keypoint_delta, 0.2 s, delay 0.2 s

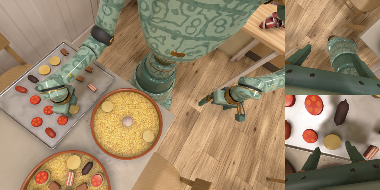R -214 715 198, 1 100 -1, 9 0 100, 67. L 425 628 204, -1 100 0, -99 -1 12, 110. Base. Camera 1518, 14 93 35, 99 -15 0

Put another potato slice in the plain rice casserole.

R499509501499499500496499500 L500500500 B500500500
